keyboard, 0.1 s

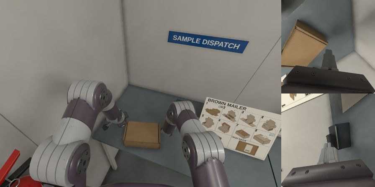R 272 746 589, 54 27 80, -8 96 -26, 0. L -107 709 496, 8 87 49, -44 -41 80, 0. Base. Camera 877, 0 70 72, 100 0 0

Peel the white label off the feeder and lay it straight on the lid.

R> a18 r1 s14 q1 x1
